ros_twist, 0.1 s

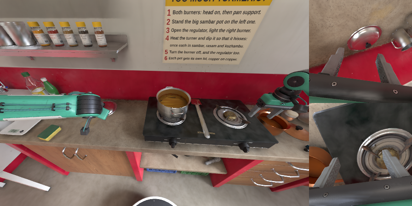R 492 -553 975, 8 1 -100, 14 99 2, 82. L 531 289 967, 57 33 -75, 13 87 48, 61. Base. Head -1 40. Camera 139 -3 1364, 76 -1 -65, -2 -100 0

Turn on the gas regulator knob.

right_twist: {linear: {x: 0.013, y: -0.146, z: -0.032}, angular: {x: 0.02, y: 0.24, z: -0.10}}
right_gripper: {position: 0.082}
left_twist: {linear: {x: -0.056, y: 0.144, z: -0.044}, angular: {x: 0.28, y: -0.08, z: -0.11}}
left_gripper: {position: 0.061}
cmd_vel: {linear: {x: 0.000, y: 0.000}, angular: {z: 0.00}}
head: {pan: 0.00, tilt: 0.00}
